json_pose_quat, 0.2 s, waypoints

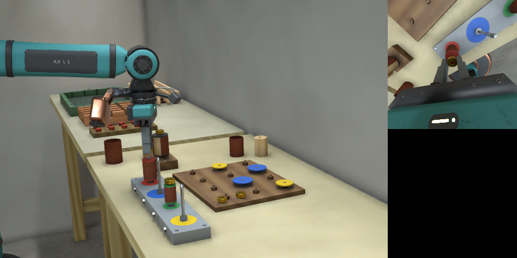R 476 -14 125, 0 0 -100, -25 -97 0, 22. Camera 338 -1430 517, 18 95 -24, 98 -19 -5
{"arm": {"position": [0.476, -0.014, 0.125], "rotation": [0.001, 0.992, -0.126, -0.001], "gripper": 0.022}}

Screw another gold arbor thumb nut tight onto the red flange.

{"arm": {"position": [0.477, -0.013, 0.116], "rotation": [0.001, 0.992, -0.127, -0.001], "gripper": 0.000}}
